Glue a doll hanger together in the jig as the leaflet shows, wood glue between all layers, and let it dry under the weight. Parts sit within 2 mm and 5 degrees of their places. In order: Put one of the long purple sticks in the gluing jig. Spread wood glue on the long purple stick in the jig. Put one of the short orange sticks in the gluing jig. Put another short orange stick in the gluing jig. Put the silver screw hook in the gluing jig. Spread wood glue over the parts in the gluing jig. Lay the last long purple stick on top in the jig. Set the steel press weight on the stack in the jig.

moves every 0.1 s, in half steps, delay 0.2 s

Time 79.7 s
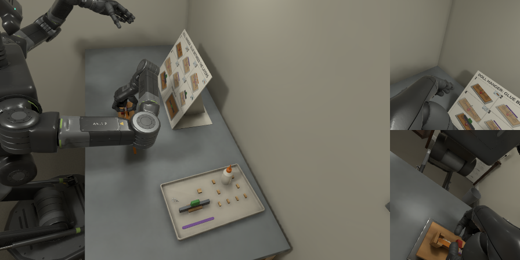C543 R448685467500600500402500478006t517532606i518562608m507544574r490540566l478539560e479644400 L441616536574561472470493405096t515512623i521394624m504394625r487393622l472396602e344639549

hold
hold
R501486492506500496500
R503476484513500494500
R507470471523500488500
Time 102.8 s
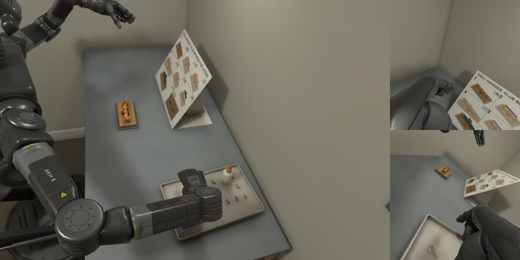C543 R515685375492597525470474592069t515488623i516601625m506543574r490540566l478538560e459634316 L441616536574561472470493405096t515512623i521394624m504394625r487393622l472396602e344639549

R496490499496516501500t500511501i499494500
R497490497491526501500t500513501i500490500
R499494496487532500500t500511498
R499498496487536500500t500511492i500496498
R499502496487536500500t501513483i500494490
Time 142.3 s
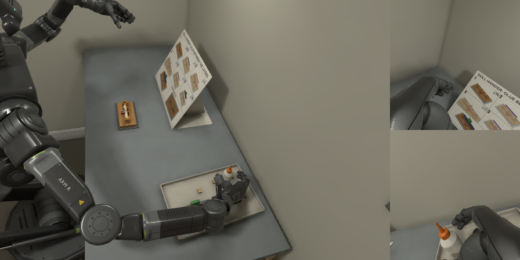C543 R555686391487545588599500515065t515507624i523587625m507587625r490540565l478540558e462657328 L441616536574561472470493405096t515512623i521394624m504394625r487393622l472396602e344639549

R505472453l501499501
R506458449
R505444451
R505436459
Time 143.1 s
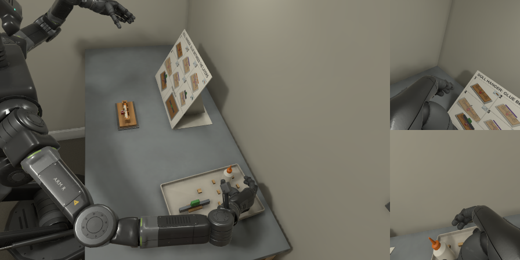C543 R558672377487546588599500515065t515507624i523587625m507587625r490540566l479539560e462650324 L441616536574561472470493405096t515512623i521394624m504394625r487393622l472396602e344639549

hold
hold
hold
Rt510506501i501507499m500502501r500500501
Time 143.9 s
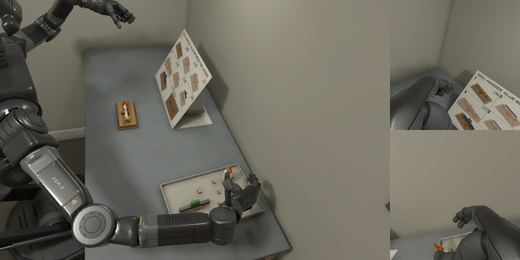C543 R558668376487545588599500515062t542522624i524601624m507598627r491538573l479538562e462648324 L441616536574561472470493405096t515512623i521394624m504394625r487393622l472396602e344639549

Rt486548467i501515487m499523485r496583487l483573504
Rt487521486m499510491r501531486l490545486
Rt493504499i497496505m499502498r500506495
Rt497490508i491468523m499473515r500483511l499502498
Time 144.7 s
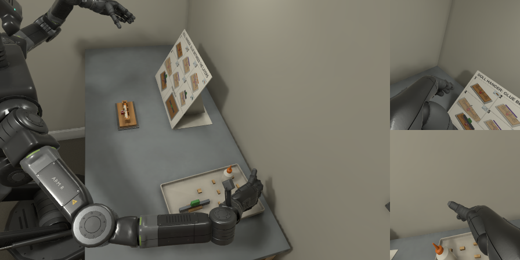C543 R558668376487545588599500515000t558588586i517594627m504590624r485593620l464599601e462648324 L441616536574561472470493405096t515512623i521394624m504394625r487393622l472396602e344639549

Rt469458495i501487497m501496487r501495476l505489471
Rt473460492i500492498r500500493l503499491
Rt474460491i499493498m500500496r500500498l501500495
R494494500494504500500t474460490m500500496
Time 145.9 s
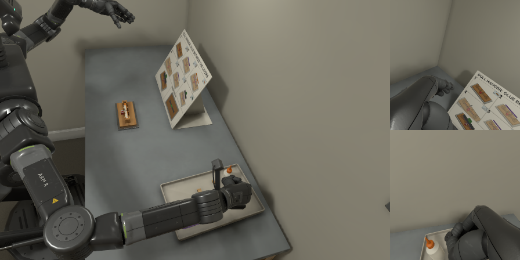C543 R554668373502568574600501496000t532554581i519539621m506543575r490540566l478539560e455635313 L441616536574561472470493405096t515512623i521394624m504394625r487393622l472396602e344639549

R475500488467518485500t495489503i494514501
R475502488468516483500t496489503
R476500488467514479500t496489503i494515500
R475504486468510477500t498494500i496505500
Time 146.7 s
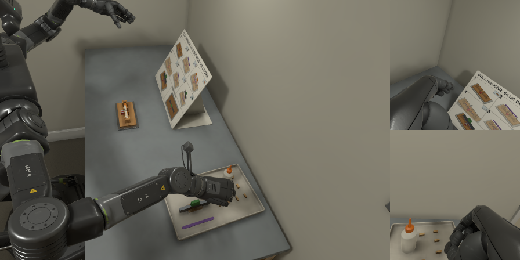C543 R546671367533588534594471482000t526541583i517552622m506543575r490540566l478539560e447618307 L441616536574561472470493405096t515512623i521394624m504394625r487393622l472396602e344639549

R473510481474484475500t498501499
R475510481476478477500t497501499
R475512481477474480500
R475514481480468485500t498501499
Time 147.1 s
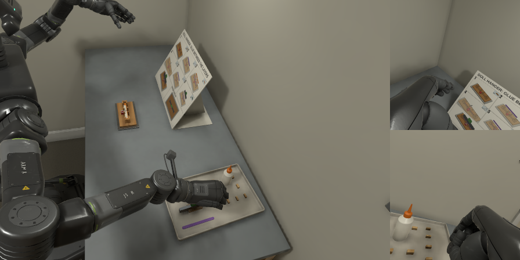C543 R541673362546586522588453497000t524542582i517552622m506543575r490540566l478539560e443614305 L441616536574561472470493405096t515512623i521394624m504394625r487393622l472396602e344639549

R475514479480466489500t499501499
R478514478483464494500
R479514481484462499500
R481516481484462503500
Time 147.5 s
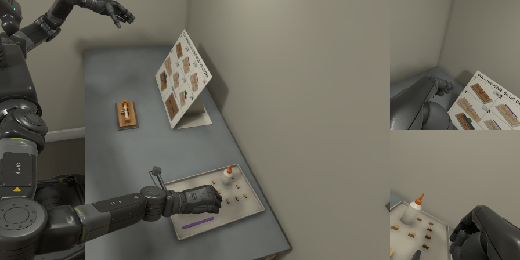C543 R537676358550584520581446522000t521543581i517552622m506543575r490540566l478539560e438612303 L441616536574561472470493405096t515512623i521394624m504394625r487393622l472396602e344639549

R483516482485464508500
R483516482486466512500e481546488
R484516484486466517500
R486520485486466518500
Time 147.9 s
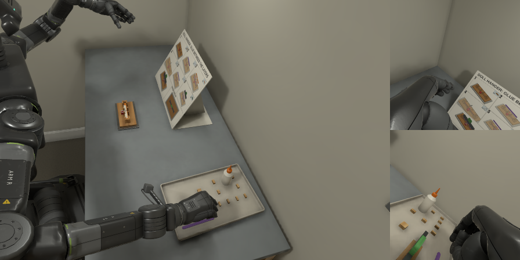C543 R533680355542588523574452547000t521543581i517552622m506543575r490540566l478539560e432619299 L441616536574561472470493405096t515512623i521394624m504394625r487393622l472396602e344639549

R487524487485468520500
R489528490488474519500
R490530493491482516500
R493524496494490511500
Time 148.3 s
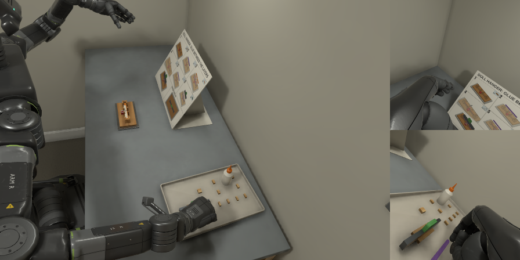C543 R530685351525594522566467567000t521543581i517552622m506543575r490540566l478539560e433624299 L441616536574561472470493405096t515512623i521394624m504394625r487393622l472396602e344639549

R496510499496496505500
hold
hold
hold
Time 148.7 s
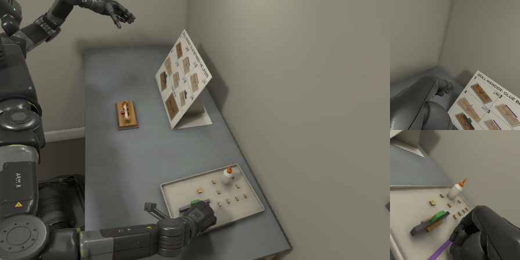C543 R529690350517597520564474572000t521543581i517552622m506543575r490540566l478539560e437624301 L441616536574561472470493405096t515512623i521394624m504394625r487393622l472396602e344639549

R498498499
R498504499
R500508500
R499508502
R499508502
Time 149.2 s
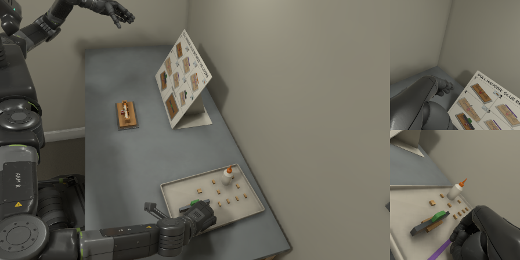C543 R529690350517597519564474572000t521543581i517552622m506543575r490540566l478539560e437624301 L441616536574561472470493405096t515512623i521394624m504394625r487393622l472396602e344639549

R497508501
R498508499
R498506499
R499506502
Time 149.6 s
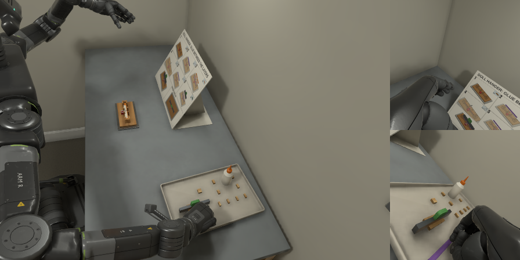C543 R529692350517597519564474572000t521543581i517552622m506543575r490540566l478539560e438625301 L441616536574561472470493405096t515512623i521394624m504394625r487393622l472396602e344639549

R499506502
R497508501
R498508499
R497508501
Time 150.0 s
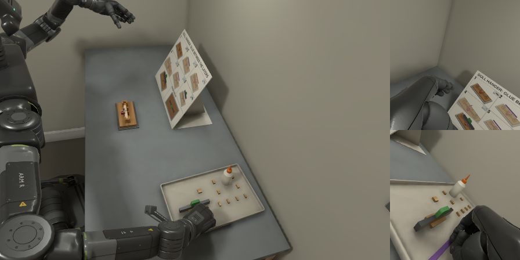C543 R529694350517597519564474572000t521543581i517552622m506543575r490540566l478539560e438625302 L441616536574561472470493405096t515512623i521394624m504394625r487393622l472396602e344639549

R497496501
Ri497499500
Ri497499499
Ri497499500
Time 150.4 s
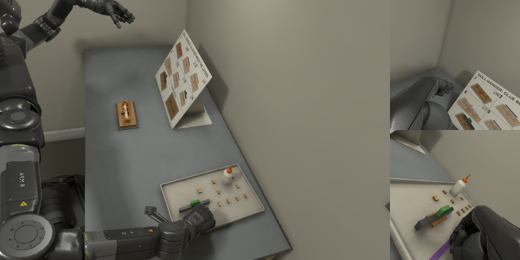C543 R529695351518596519564474572000t521543581i517552622m506543575r490540566l478539560e439625302 L441616536574561472470493405096t515512623i521394624m504394625r487393622l472396602e344639549

hold
Ri497500500
hold
R500500500
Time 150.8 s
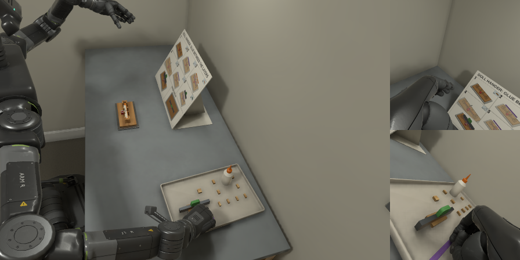C543 R529695351517597519564474572000t521543581i517551622m506543575r490540566l478539560e439625302 L441616536574561472470493405096t515512623i521394624m504394625r487393622l472396602e344639549

R501500503
R508500513
R516500522i497499499
R520498528
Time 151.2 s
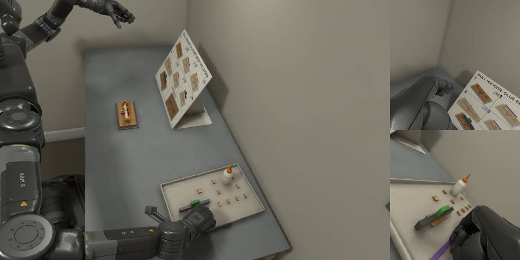C543 R529695351517597519564474572000t521543581i517551622m506543575r490540566l478539560e439625302 L441616536574561472470493405096t515512623i521394624m504394625r487393622l472396602e344639549

R521498526i497497498
R519498525
R519496525i497500500
R519496527i496502501
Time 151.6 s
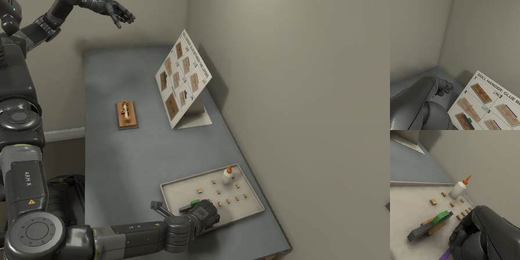C543 R532695355517597519564474572000t521543581i517550621m506543575r490540566l478539560e443626304 L441616536574561472470493405096t515512623i521394624m504394625r487393622l472396602e344639549

R516496522
R508496513
R501490504
R497474501
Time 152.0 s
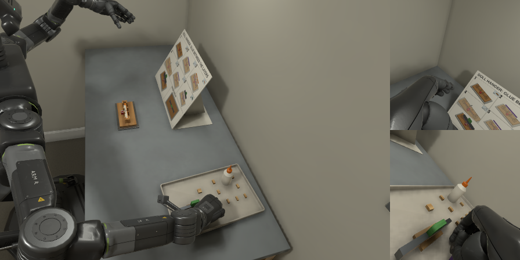C543 R537695360517597519564474572000t521543581i517551622m506543575r490540566l478539560e447627307 L441616536574561472470493405096t515512623i521394624m504394625r487393622l472396602e344639549

R498466499
R498474499
hold
hold
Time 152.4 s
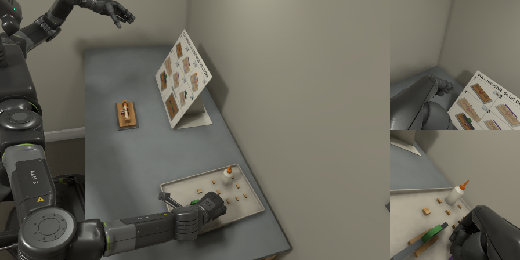C543 R537692360518597519564474572000t521543581i517551622m506543575r490540566l478539560e447627306 L441616536574561472470493405096t515512623i521394624m504394625r487393622l472396602e344639549

R497478501
R497460501
R496450499500500494500
R493452496497500489500
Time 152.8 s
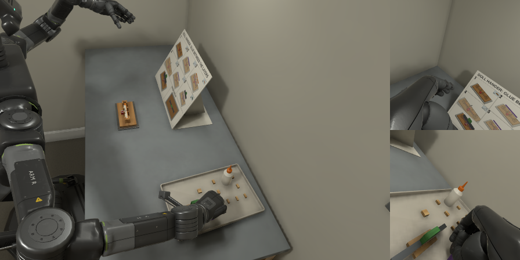C543 R537690360517597519564474572000t521543581i517551622m506543575r490540566l478539560e446626306 L441616536574561472470493405096t515512623i521394624m504394625r487393622l472396602e344639549

R487454489497500478500
R478458482496500473500
R470476469498500480500e449494475
R464500461499500496500e456502480
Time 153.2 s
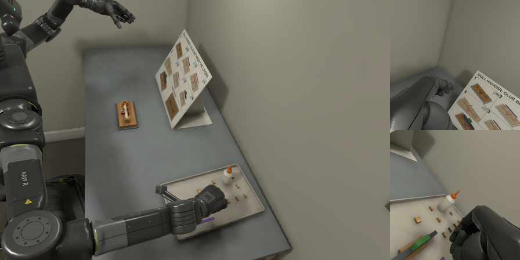C543 R537681359525595518562470573000t521543581i517551622m506543575r490540566l478539560e442625303 L441616536574561472470493405096t515512623i521394624m504394625r487393622l472396602e344639549

R472528464502500513500
R483542474505500525500
R492552487503500524500
R496548494503500518500
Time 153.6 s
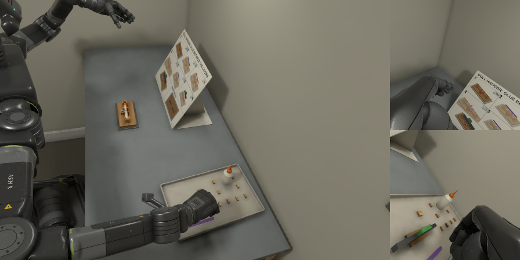C543 R531680353530594517560467573000t521543581i517551622m506543575r490540566l478539560e433624299 L441616536574561472470493405096t515512623i521394624m504394625r487393622l472396602e344639549

R497528497
R498508499
hold
hold
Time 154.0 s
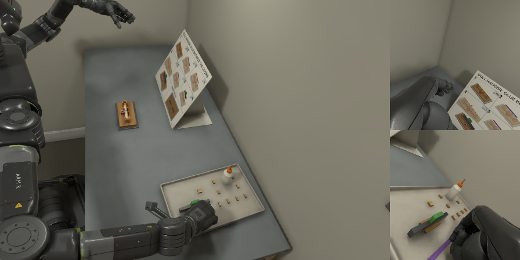C543 R529689351517596520564474572000t521543581i517551622m506543575r490540566l478539560e437625301 L441616536574561472470493405096t515512623i521394624m504394625r487393622l472396602e344639549

hold
R497500501
R497504501
R496508501
R496510499
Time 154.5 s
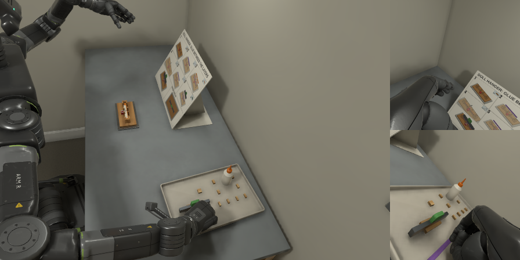C543 R529690351518596520564474572000t521543581i517551622m506543575r490540566l478539560e437625301 L441616536574561472470493405096t515512623i521394624m504394625r487393622l472396602e344639549

R496510499499500502500
R497508501
R497506501
R497506501
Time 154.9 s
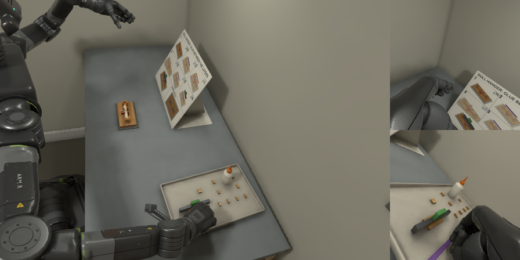C543 R529692350517597519564474572000t521543581i517551622m506543575r490540566l478539560e438625301 L441616536574561472470493405096t515512623i521394624m504394625r487393622l472396602e344639549

R498506499
R497508501
R497508501
R499508502
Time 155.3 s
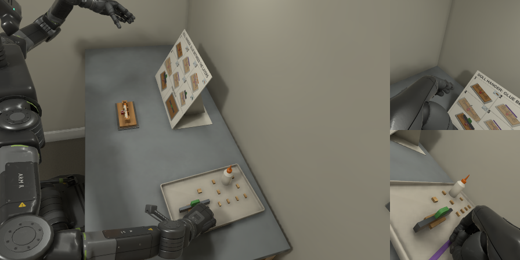C543 R529694350517597519564474572000t521543581i517551622m506543575r490540566l478539560e438625301 L441616536574561472470493405096t515512623i521394624m504394625r487393622l472396602e344639549

R497498501
R498496499
Ri497500499
Ri497500499
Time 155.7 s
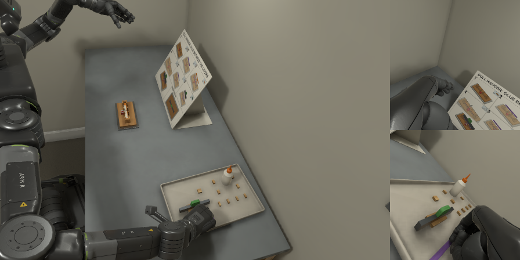C543 R529695351517597519564474572000t521543581i517551622m506543575r490540566l478539560e439626302 L441616536574561472470493405096t515512623i521394624m504394625r487393622l472396602e344639549

hold
Ri497500500
hold
R499498502
hold
R503498509
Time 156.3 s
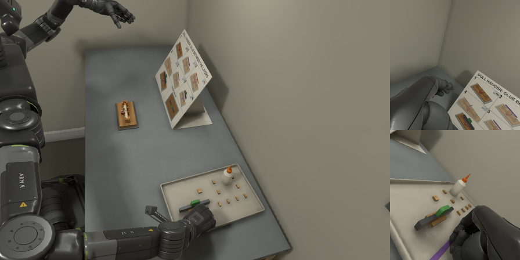C543 R529695350517597519564475572000t521543581i517552622m506543575r490540566l478539560e439626302 L441616536574561472470493405096t515512623i521394624m504394625r487393622l472396602e344639549

R509498518
R515498524
R517498525
R517498525
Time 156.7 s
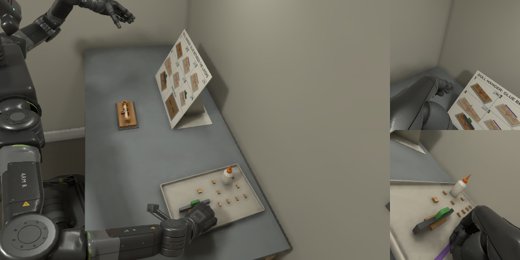C543 R530695353517597519564474572000t521543581i517552622m506543575r490540566l478539560e440626302 L441616536574561472470493405096t515512623i521394624m504394625r487393622l472396602e344639549

R515496524
R515496524
R515496524
R510498516
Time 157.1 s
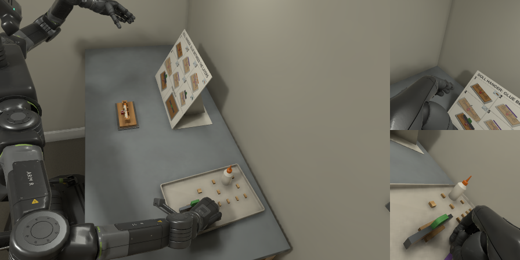C543 R534695357517597519564475572000t521543581i517552622m506543575r490540566l478539560e444626305 L441616536574561472470493405096t515512623i521394624m504394625r487393622l472396602e344639549

R503496509
R500482500
R498466499
R498468499
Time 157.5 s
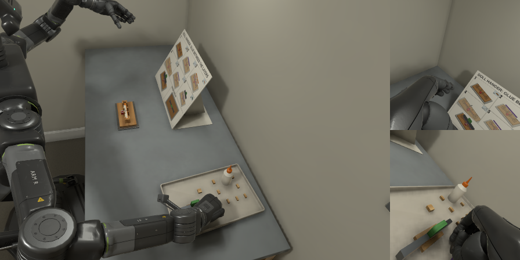C543 R536695360516597519564475572000t521543581i517552622m506543575r490540566l478539560e447627306 L441616536574561472470493405096t515512623i521394624m504394625r487393622l472396602e344639549

hold
hold
hold
hold
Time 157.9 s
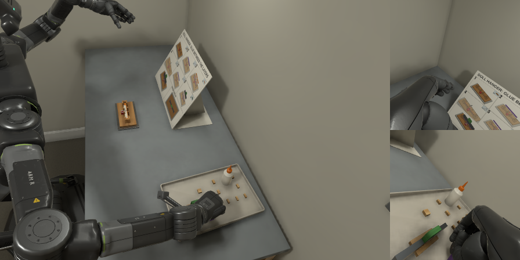C543 R536691360517597519564475572000t521543581i517552622m506543575r490540566l478539560e446627306 L441616536574561472470493405096t515512623i521394624m504394625r487393622l472396602e344639549

R497478501
R496462501499500497500
R494452498498500493500
R493454496497500489500
R489454490499500479500
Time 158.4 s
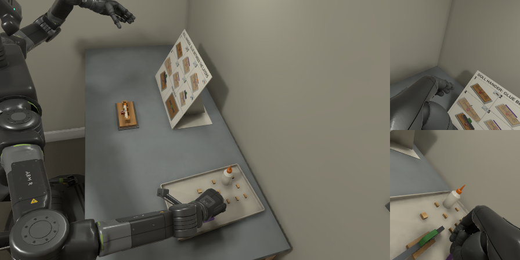C543 R536686360518597519564474572000t521543581i517552622m506543575r490540566l478539560e445626305 L441616536574561472470493405096t515512623i521394624m504394625r487393622l472396602e344639549

R482458484498500474500
R474478471498500480500
R470500463498500493500e458504480
R476526465500500513500
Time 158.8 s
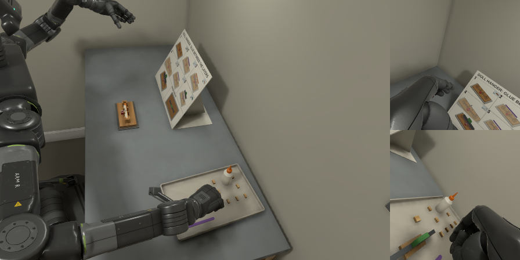C543 R535679358529594517561468573000t521543581i517552622m506543575r490540566l478539560e438624301 L441616536574561472470493405096t515512623i521394624m504394625r487393622l472396602e344639549

R485542476505500525500
R492554485505500525500
R497546495503500516500
R499528497
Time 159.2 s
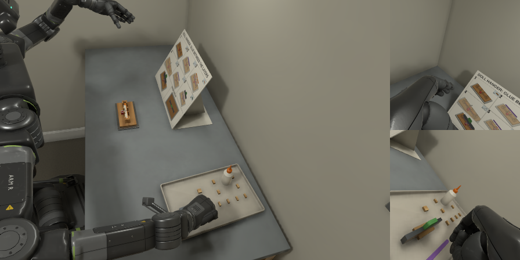C543 R530684351523596519563471572000t521543581i517552622m506543575r490540566l478539560e434625300 L441616536574561472470493405096t515512623i521394624m504394625r487393622l472396602e343639549

hold
hold
hold
hold
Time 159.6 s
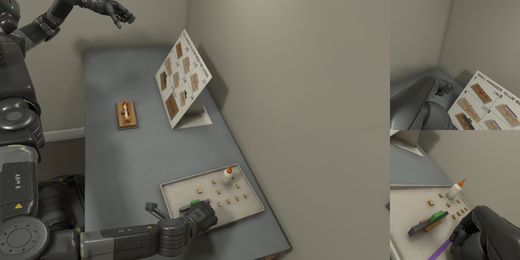C543 R529690350518596519564474572000t521543581i517552622m506543575r490540566l478539560e437626301 L441616536574561472470493405096t515512623i521394624m504394625r487393622l472396602e343639549

R497500501
R497504501499500502500
R496508501
R497508501
R497508501
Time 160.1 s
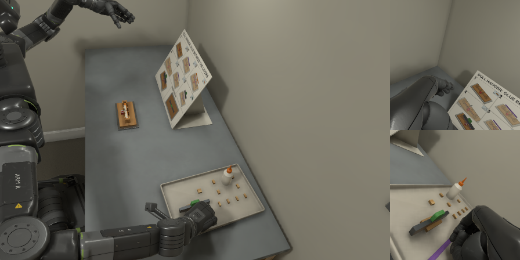C543 R529690350517597519564474572000t521543581i517552622m506543575r490540566l478539560e437626301 L441616536574561472470493405096t515512623i521394624m504394625r487393622l472396602e343639549

R498508499
R498508499
R497506501
R497506501
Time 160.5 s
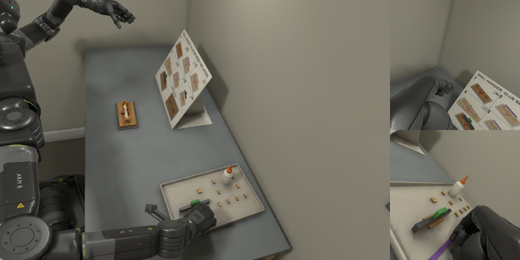C543 R529692350517597519564474572000t521543581i517552622m506543575r490540566l478539560e438626301 L441616536574561472470493405096t515512623i521394624m504394625r487393622l472396602e343639549

R497506501
R499508502
R499508502
R497508501
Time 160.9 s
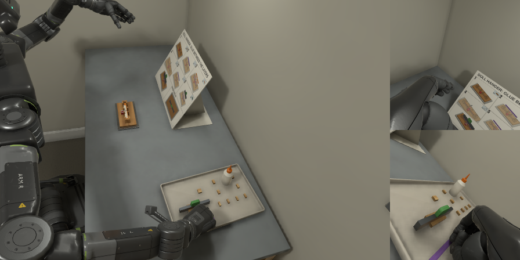C543 R529694350517597519564474572000t521543581i517552622m506543575r490540566l478539560e438626301 L441616536574561472470493405096t515512623i521394624m504394625r487393622l472396602e343639549

R498496499
hold
Ri497499499
R497498501i497500499
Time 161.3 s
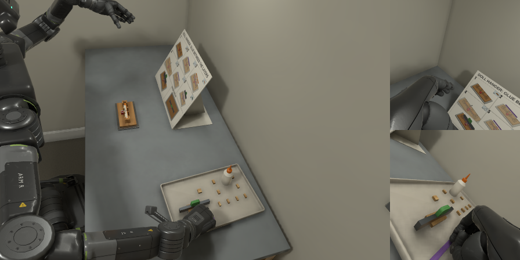C543 R529695350517597519564474572000t521543581i517552622m506543575r490540566l478539560e439626302 L441616536574561472470493405096t515512623i521394624m504394625r487393622l472396602e343639549

Ri497499499
Ri497500500
hold
hold
R503498505
